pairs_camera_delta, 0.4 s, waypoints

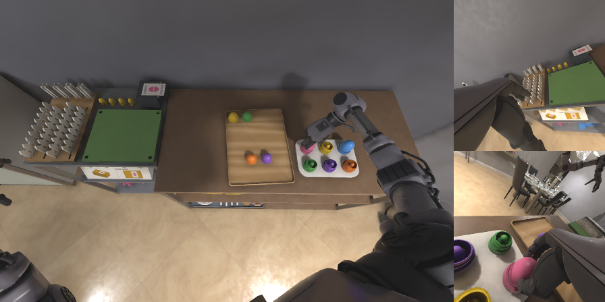R 382 -33 857, 0 38 92, -87 45 -19, 40, tips 15 18 124, 23 73 126, 5 73 125, -12 43 56, -28 40 51. L -583 80 492, 0 38 92, 49 81 -33, 96, tips 15 12 123, 26 -105 124, 5 -106 125, -16 -106 122, -40 -102 103. Camera 850, 0 -38 -92

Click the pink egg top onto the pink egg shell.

R: position x=+0 y=+7 z=+19 rotation rx=+0.2 ry=+0.2 rz=-0.1 grip=-14 thumb thumb_x=+1 thumb_y=+16 thumb_z=-3 index index_x=+0 index_y=-7 index_z=-1 middle middle_x=+0 middle_y=-8 middle_z=-2 ring ring_x=+0 ring_y=+0 ring_z=+0 little little_x=+0 little_y=-1 little_z=+1 | L: position x=+0 y=+0 z=+0 rotation rx=+0.0 ry=+0.1 rz=+0.0
